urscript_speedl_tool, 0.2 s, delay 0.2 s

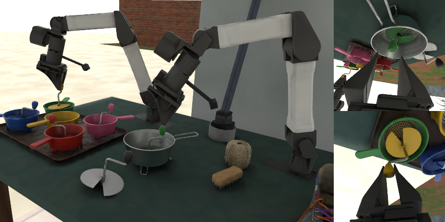R -423 273 1083, -24 97 -2, 6 -1 -100, 19. L 13 267 746, -51 86 7, -14 0 -99, 46. Camera 402, 2 31 95, 100 -6 0

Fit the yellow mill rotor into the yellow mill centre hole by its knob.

speedl(in_tool([0.010, 0.112, -0.076, -0.06, 0.01, -0.24]), a=5) # right
rq_move(224) # right
speedl(in_tool([0.000, 0.000, 0.000, 0.00, 0.00, 0.00]), a=5) # left
rq_move(100) # left
